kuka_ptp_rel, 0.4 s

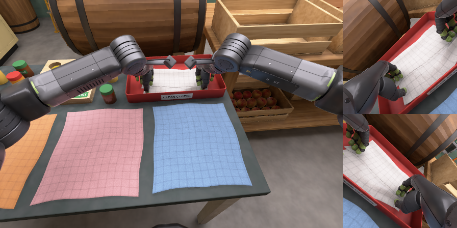R joints 92 37 -84 90 -123 65 -131, 629 -146 20, 1 0 -100, 99 16 1, 13, tips 15 33 124, 21 59 125, 4 62 125, -13 56 122, -28 58 109. L joints 88 23 -78 85 48 -75 56, 631 53 21, 1 0 -100, -99 11 -1, 27, tips 15 -26 125, 21 -69 126, 4 -68 126, -12 -68 122, -28 -70 109. Torso joints 188. Base. Head -3 42. Camera 154 -5 444, 63 -4 -78, -5 -100 1

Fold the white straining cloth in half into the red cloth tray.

R: PTP_REL {A1 0.01, A2 -0.41, A3 0.01, A4 -0.79, A5 0.13, A6 -0.19, A7 -0.37}
R: GRIP(0.0)
R: SET_thumb({thumb_x 3.4, thumb_y 29.7, thumb_z -13.6})
R: SET_index({index_x -1.0, index_y -17.1, index_z -6.5})
R: SET_middle({middle_x 1.0, middle_y -9.3, middle_z -3.3})
R: SET_ring({ring_x 0.0, ring_y -1.0, ring_z 0.0})
R: SET_little({little_x 0.0, little_y -1.0, little_z 0.0})
L: PTP_REL {A1 0.02, A2 -0.52, A3 0.11, A4 -1.63, A5 0.15, A6 0.66, A7 -0.93}
L: GRIP(27.8)
L: SET_index({index_x -1.0, index_y 0.9, index_z -0.1})
